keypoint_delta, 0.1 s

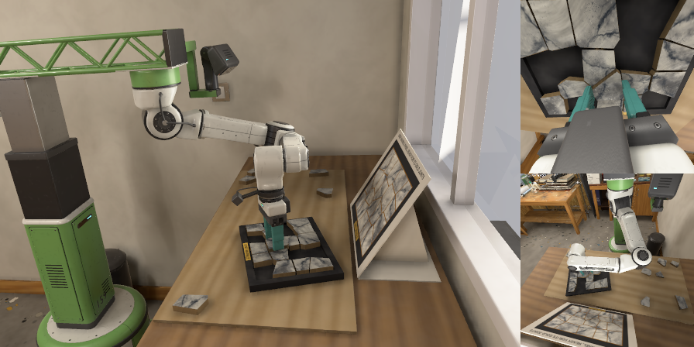R -1 550 961, 1 100 0, 28 0 -96, 53. Base. Camera 605, -3 35 94, 100 7 0

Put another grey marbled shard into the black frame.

R500502500503500491498500509 B500500500
